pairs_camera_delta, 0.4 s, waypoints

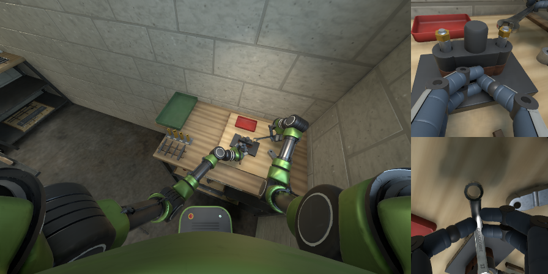R 427 0 883, 3 53 84, 20 83 -53, 3, tips 0 -11 128, 12 9 131, -12 9 131. L 252 63 897, 60 -33 73, 74 57 -35, 0, tips 0 5 144, 12 -3 146, -12 -3 144. Base. Head 0 58. Camera 849, 0 -53 -85

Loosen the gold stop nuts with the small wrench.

R: position x=-13 y=+5 z=-3 rotation rx=+0.2 ry=-0.4 rz=-0.4 grip=-3 thumb thumb_x=+0 thumb_y=+16 thumb_z=-12 index index_x=+0 index_y=-14 index_z=-8 middle middle_x=+0 middle_y=-15 middle_z=-10 | L: position x=-2 y=+10 z=+11 rotation rx=-1.3 ry=-0.6 rz=+0.5 grip=+1 thumb thumb_x=+0 thumb_y=+0 thumb_z=-1 index index_x=+0 index_y=-1 index_z=+0 middle middle_x=+0 middle_y=-2 middle_z=+2 | base forward=+0 left=+0 turn_left=+0.0 | head pan=+0.0 tilt=-0.4
